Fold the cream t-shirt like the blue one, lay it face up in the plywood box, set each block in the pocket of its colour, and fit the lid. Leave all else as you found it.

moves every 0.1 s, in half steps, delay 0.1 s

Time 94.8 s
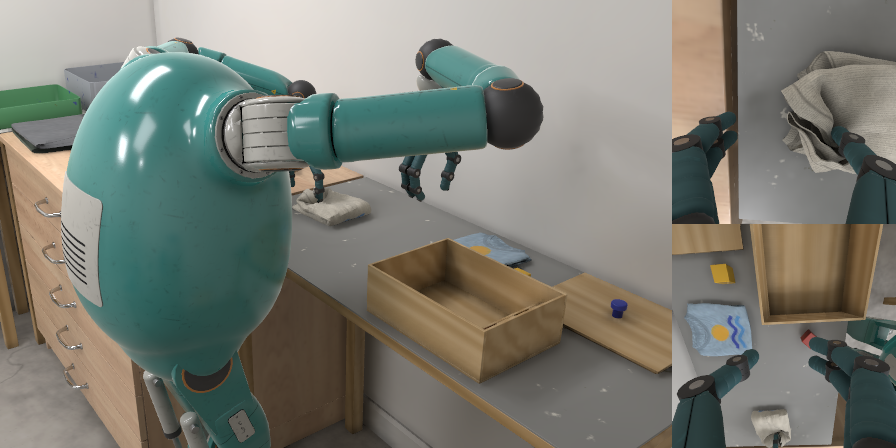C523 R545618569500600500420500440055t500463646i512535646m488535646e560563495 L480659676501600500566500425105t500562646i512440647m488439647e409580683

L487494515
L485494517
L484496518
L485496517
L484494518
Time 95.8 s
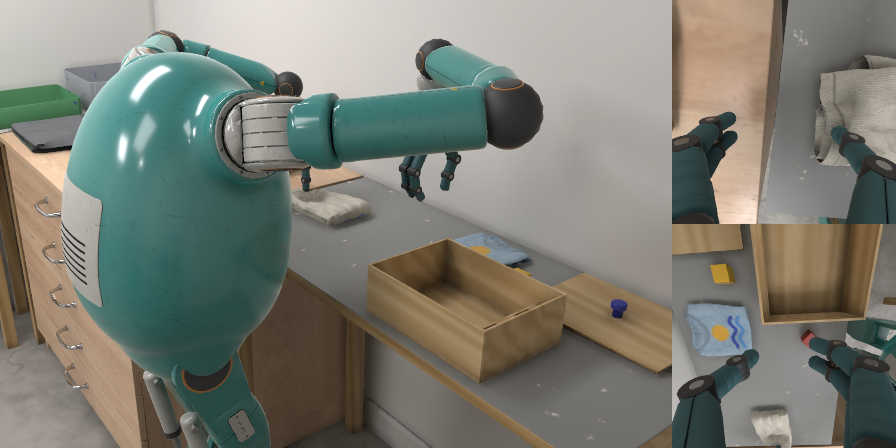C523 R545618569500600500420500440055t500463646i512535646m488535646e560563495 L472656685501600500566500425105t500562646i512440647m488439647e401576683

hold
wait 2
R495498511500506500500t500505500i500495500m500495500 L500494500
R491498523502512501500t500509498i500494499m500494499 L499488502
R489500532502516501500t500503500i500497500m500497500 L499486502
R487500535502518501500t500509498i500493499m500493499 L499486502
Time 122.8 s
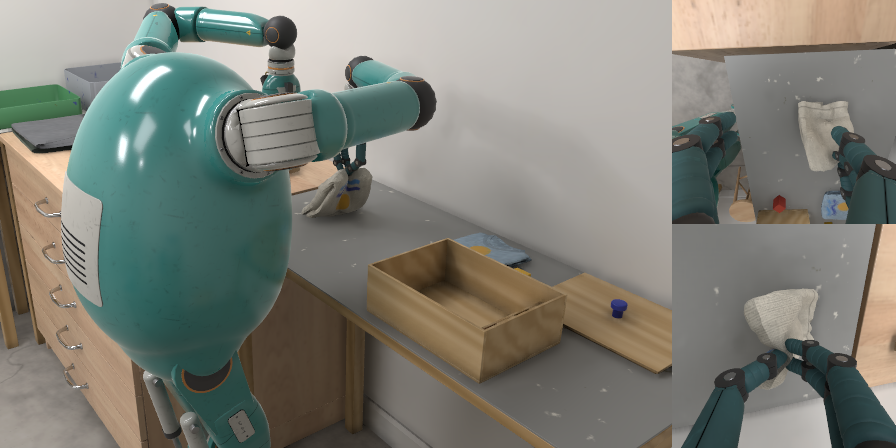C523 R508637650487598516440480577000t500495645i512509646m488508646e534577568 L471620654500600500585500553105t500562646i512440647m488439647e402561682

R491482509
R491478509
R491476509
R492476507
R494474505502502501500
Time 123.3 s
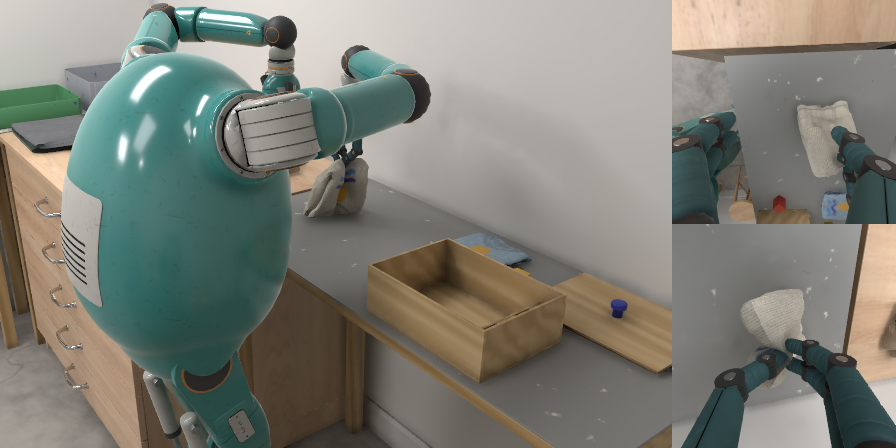C523 R505632652487598516440480577000t500495645i512509646m488508646e532575570 L471620654500600500585500553105t500562646i512440647m488439647e402561682

R493472502
R494470501500500500500
R494468501
R493468500
R494468498
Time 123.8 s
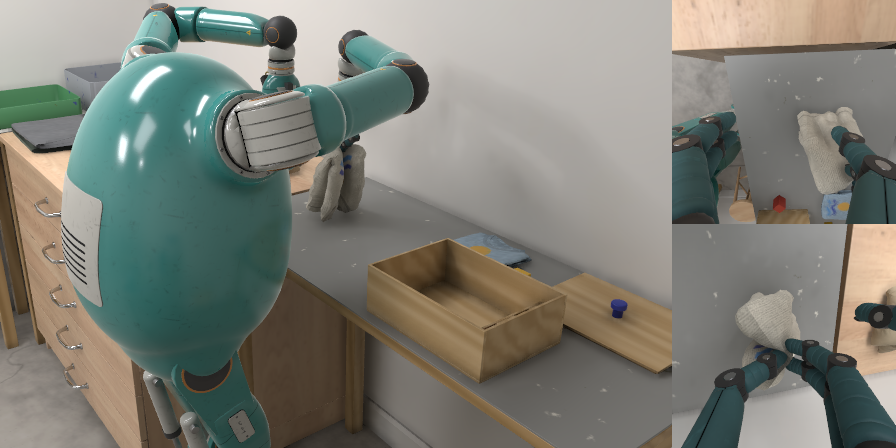C523 R503623653487598517441479578000t500495645i512509646m488508646e530570571 L471620654500600500585500553105t500562646i512440647m488439647e402561682

R495466496e498474499
R495464494
R497462488
R497460480
R497456470
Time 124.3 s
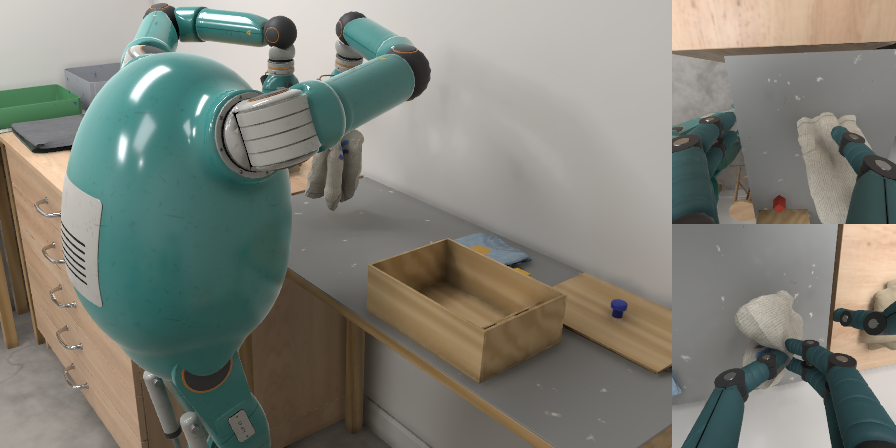C523 R502612650487598517441479578000t500495645i512509646m488508646e532563569 L471620654500600500585500553105t500562646i512440647m488439647e402561682

R501456461
R503456455500502500500
R504456451
R506462448
R506466448
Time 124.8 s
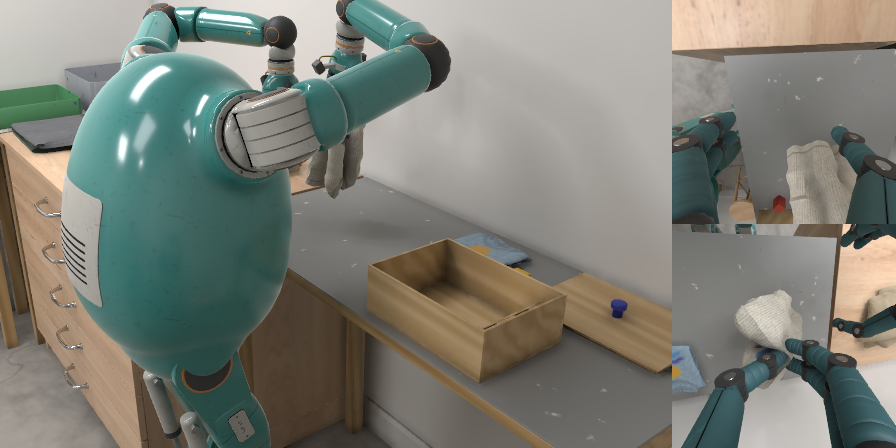C523 R503601639487598517441479578000t500495645i512509646m488508646e538559562 L471620654500600500585500553105t500562646i512440647m488439647e402561682

R508476449e527482463
R508482451
R511488454
R510492455497502500500
R512496457
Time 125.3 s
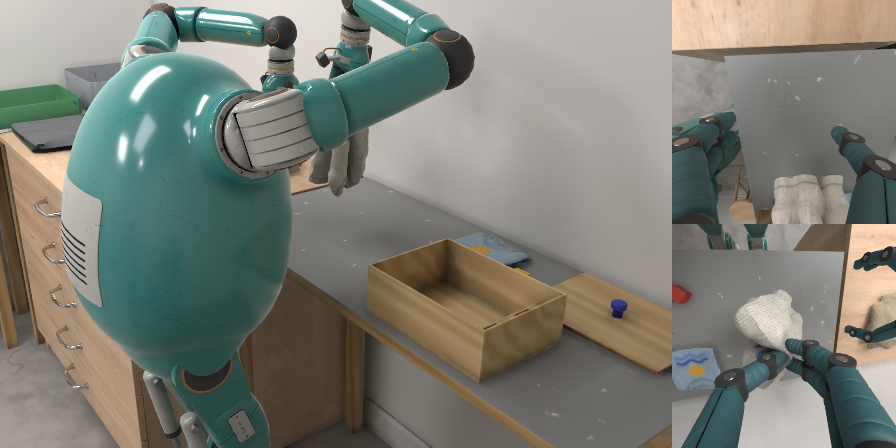C523 R506596625487598517442479579000t500495645i512509646m488508646e547555550 L471620654500600500585500553105t500562646i512440647m488439647e402561682

R513496458500500500500
R515496456
R515496456
R515498456
R516498457
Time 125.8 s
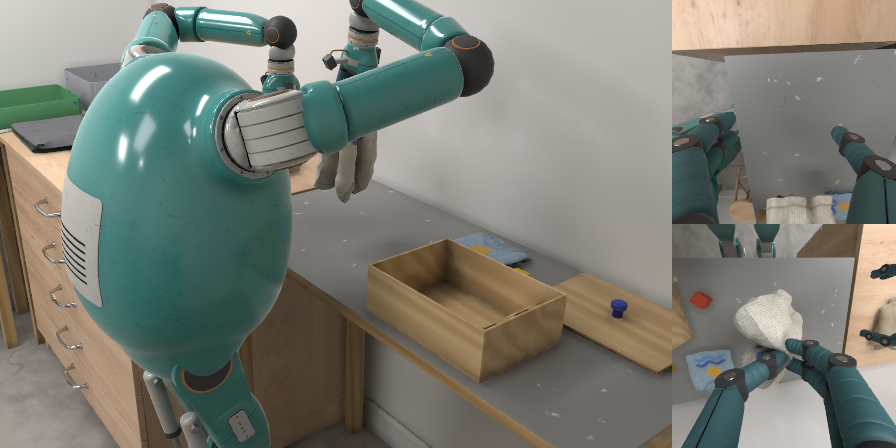C523 R509595614487598517442479579000t500495645i512509646m488508646e552556541 L471620654500600500585500553105t500562646i512440647m488439647e402561682

R515498459
R516498462
R516498462
R516498465
R515500466
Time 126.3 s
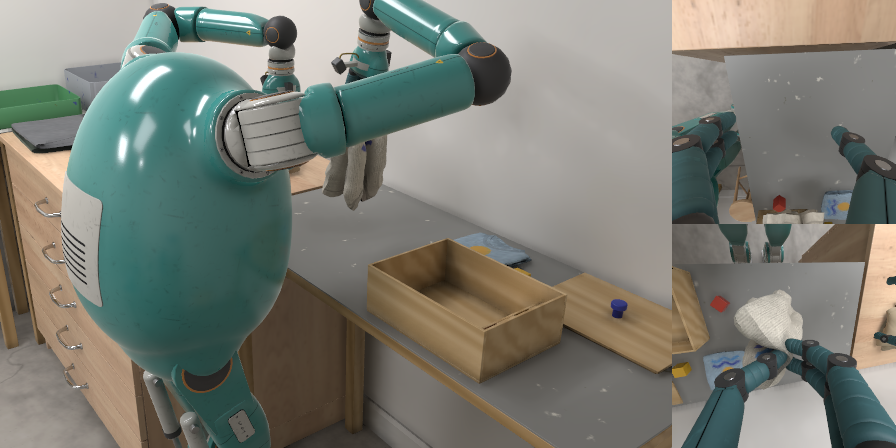C523 R514594603487598517442478579000t500495645i512509646m488508646e556557530 L471620654500600500585500553105t500562646i512440647m488439647e402561682

R514500468497500500500
R513500472e505494469
R512500477e506494472
R506500485
hold
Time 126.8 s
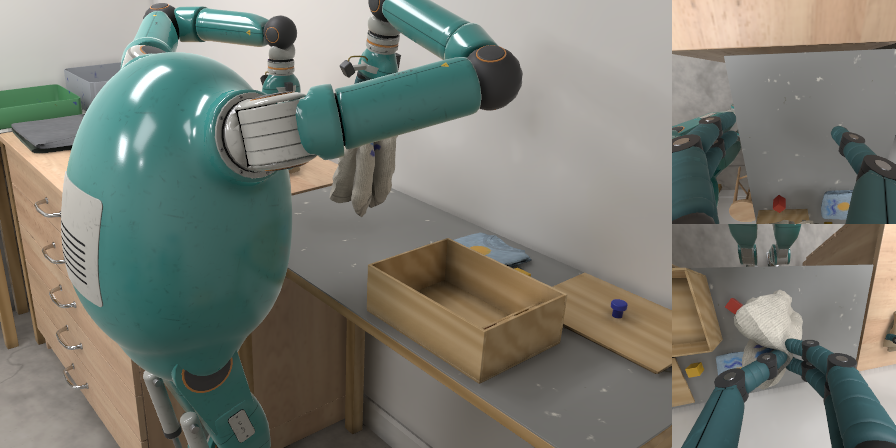C523 R517594595487598516442479579000t500495645i512509646m488508646e559557521 L471620654500600500585500553105t500562646i512440647m488439647e402561682

hold
hold
hold
hold
hold
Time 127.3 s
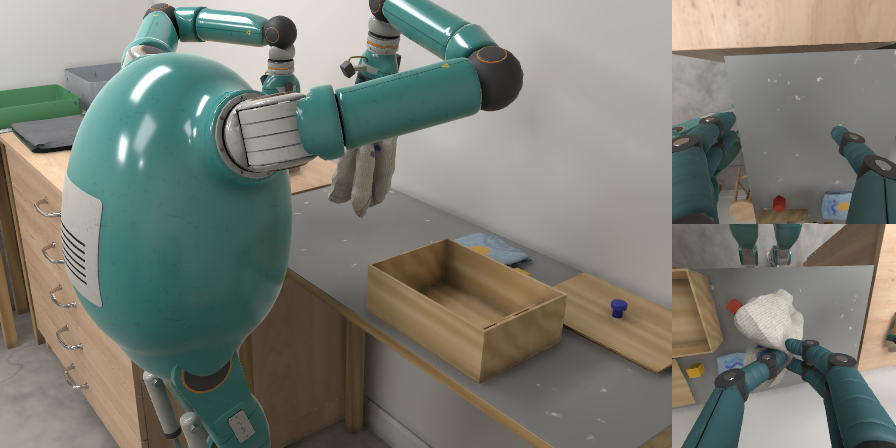C523 R517594595487598516442479579000t500495645i512509646m488508646e559556521 L471620654500600500585500553105t500562646i512440647m488439647e402561682

hold
hold
hold
hold
hold
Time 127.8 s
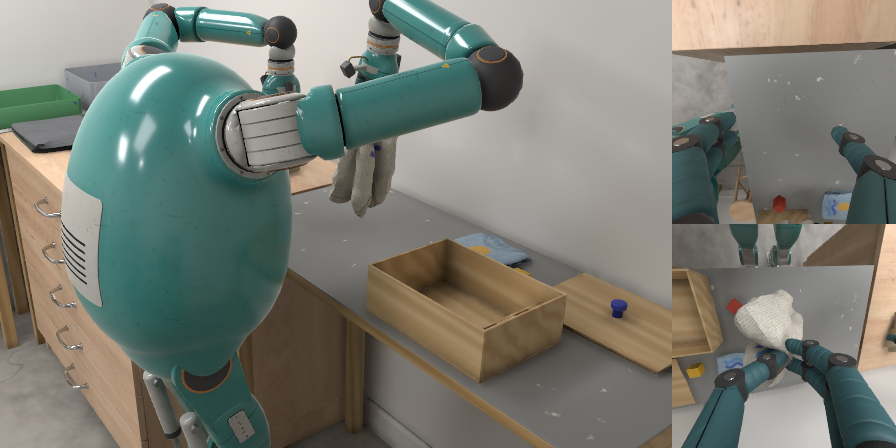C523 R517594595487598516442479579000t500495645i512509646m488508646e559556521 L471620654500600500585500553105t500562646i512440647m488439647e402561682

hold
hold
hold
hold
hold
